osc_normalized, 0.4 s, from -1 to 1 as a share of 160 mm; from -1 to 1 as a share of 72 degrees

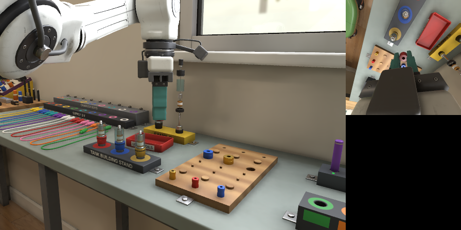R 702 321 114, -1 -1 -100, 68 73 -1, 21. Base. Camera 277 -80 246, 74 63 -23, 65 -76 2

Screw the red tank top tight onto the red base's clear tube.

[-0.210, 0.549, -0.005, 0.001, 0.000, 0.613, 0.76, 0.000, 0.000, 0.000]
